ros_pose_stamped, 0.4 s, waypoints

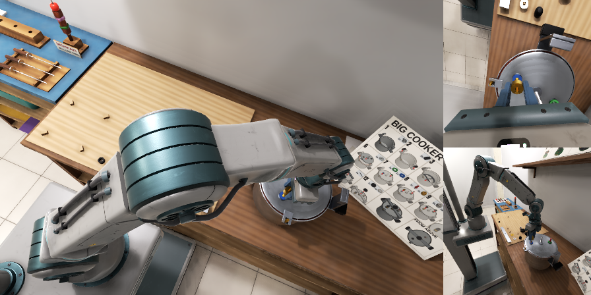R 385 -417 989, 0 1 -100, 95 31 0, 25. Base. Camera 100 -247 1626, 46 7 -88, 36 -93 11
pose: {position: {x: 0.3850, y: -0.4171, z: 0.9885}, orientation: {x: -0.589, y: -0.808, z: -0.002, w: 0.002}}
gripper: {position: 0.0253}
base: {forward: 0.0000, left: 0.0000, turn_left: 0.000}

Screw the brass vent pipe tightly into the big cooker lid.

pose: {position: {x: 0.3850, y: -0.4168, z: 0.9663}, orientation: {x: -0.589, y: -0.808, z: -0.002, w: 0.002}}
gripper: {position: 0.0005}
